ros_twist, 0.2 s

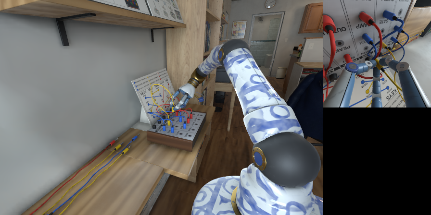R 503 -320 129, 35 61 -71, 29 65 70, 10, tips 0 -11 145, 14 6 146, -12 5 146. Base. Camera 120 356 459, 53 -76 -39, -83 -56 -4

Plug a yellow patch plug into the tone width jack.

twist: {linear: {x: -0.002, y: 0.004, z: -0.039}, angular: {x: 0.00, y: -0.02, z: 0.00}}
gripper: {position: 0.000}
thumb: {thumb_x: 0.000, thumb_y: 0.000, thumb_z: 0.000}
index: {index_x: 0.000, index_y: 0.000, index_z: 0.000}
middle: {middle_x: 0.000, middle_y: 0.000, middle_z: 0.000}
cmd_vel: {linear: {x: 0.000, y: 0.000}, angular: {z: 0.00}}
